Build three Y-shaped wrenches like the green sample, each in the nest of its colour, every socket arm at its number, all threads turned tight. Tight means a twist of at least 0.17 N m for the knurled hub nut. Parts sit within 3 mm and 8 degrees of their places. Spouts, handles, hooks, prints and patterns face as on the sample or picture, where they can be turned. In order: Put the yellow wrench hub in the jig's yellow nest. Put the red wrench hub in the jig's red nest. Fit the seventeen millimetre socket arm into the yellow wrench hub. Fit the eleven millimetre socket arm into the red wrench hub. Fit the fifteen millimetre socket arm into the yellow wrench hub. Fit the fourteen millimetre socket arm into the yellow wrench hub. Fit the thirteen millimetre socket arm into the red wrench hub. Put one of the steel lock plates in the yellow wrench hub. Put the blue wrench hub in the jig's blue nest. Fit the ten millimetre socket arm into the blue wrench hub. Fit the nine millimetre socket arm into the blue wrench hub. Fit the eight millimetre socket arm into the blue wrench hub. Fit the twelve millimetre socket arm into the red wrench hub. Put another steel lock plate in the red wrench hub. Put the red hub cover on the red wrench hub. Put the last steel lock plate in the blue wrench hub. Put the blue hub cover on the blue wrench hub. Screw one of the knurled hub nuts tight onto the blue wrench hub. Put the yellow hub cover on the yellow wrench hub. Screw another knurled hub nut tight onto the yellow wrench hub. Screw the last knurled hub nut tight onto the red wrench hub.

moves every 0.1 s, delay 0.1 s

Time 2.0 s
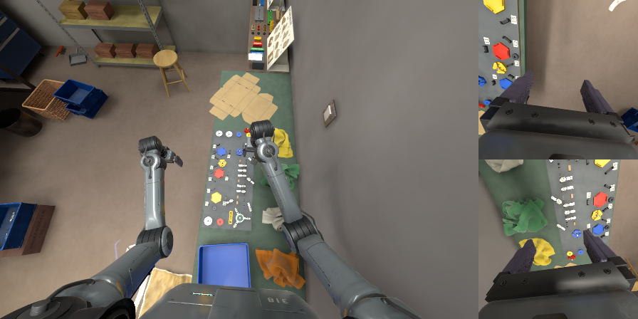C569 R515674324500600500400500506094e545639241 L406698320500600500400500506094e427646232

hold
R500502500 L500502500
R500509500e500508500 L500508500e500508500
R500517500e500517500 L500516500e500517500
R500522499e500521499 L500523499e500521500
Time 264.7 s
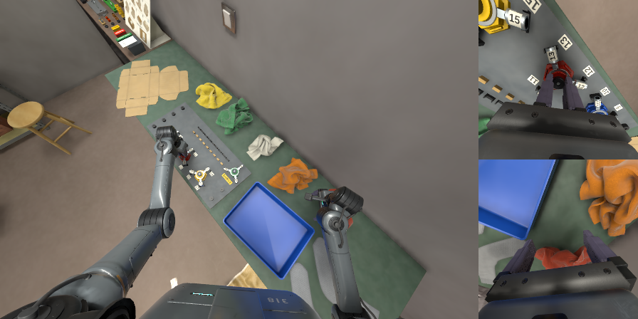C568 R584684265500600500507500600094e579645180 L422706338500600500410500543023e431641249

L500500501500554500500
L500500501500555500500
L500500500500555500500
L500501500500555500500
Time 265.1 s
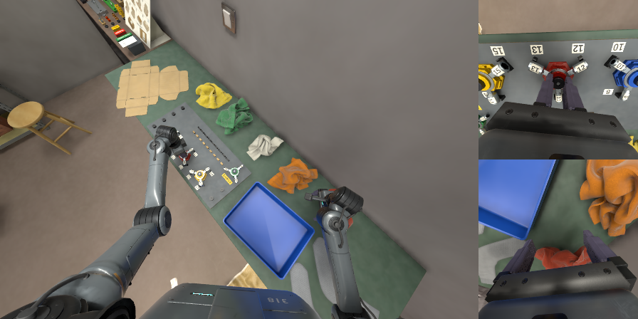C568 R584684265500600500507500600094e579645180 L422706338500600500462500593023e429640250

L501501501500554500500
L501501501500555500500
L501501501500556500500
L500501500501556500500
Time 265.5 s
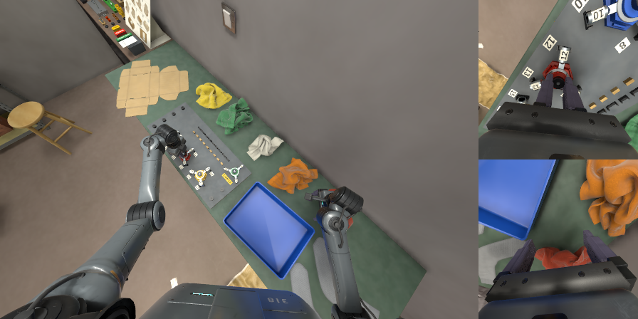C568 R584684265500600500507500600094e579645180 L422706338500600500543500590023e424638254

L500501501501557500500
L500501501500559500500
L501500500500557500500
L501500499499546500500e489490509
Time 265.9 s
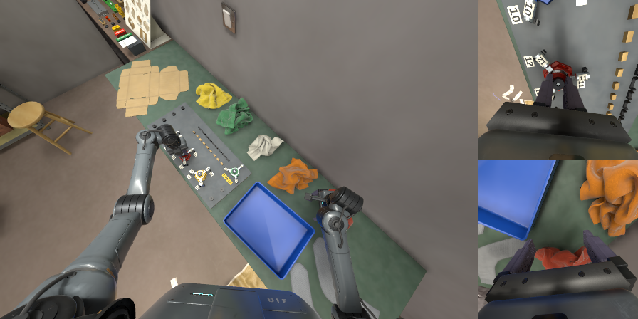C568 R584684265500600500507500600094e579645180 L422706339500600501596500529024e417633259

L501500499499536500500
L500500500500521500500
L500500501500508500500
hold
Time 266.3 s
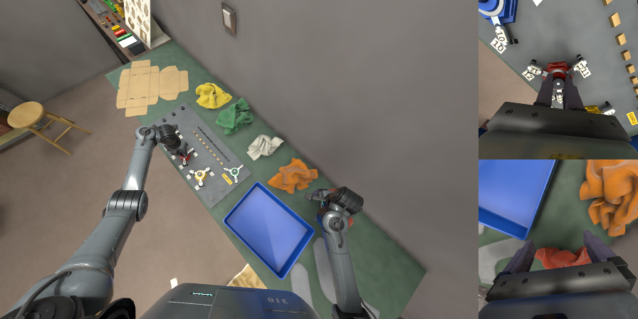C568 R584683265500600500507500600094e579645180 L422706338500600500599500488023e413629262

hold
L500500500500502500510
L500500500500502500508
hold
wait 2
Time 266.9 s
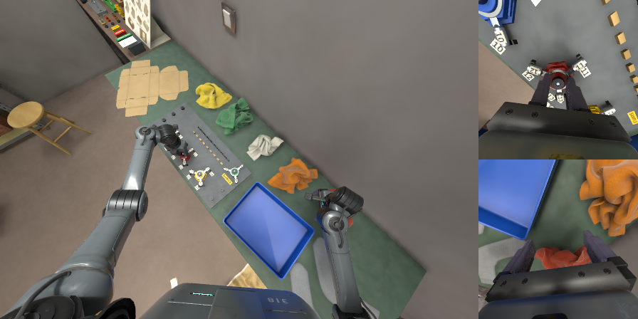C568 R584683265500600500507500600094e579645180 L422706338500600500599500487033e413629262

hold
hold
hold
L500495500
L500489500500500500529
